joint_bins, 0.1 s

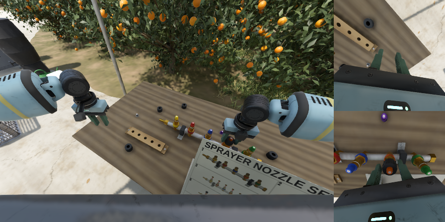R joints 107 61 -103 119 83 -78 -108, 407 -289 110, 0 0 -100, -24 -97 0, 45. L joints 107 57 -93 107 89 -88 49, 466 300 168, 0 0 -100, 1 100 0, 34. Torso joints 473. Base. Camera 149 0 573, 69 0 -72, 0 -100 0

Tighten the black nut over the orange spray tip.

128 128 128 128 128 128 128 103 128 128 128 128 128 128 128 78 128 128 128 128
